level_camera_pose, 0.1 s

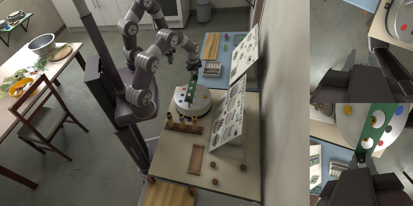R 82 922 1010, 0 100 0, -97 0 -24, 26. L -65 888 1172, 0 100 -1, -17 -1 -99, 36. Base. Camera 1116, -16 74 65, 98 21 0
R521731502500600500403500476026 L484722543500600499483499401036 B500500500

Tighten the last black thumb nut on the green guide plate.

R521730503500600499403500477040 L484722543500600500483500401036
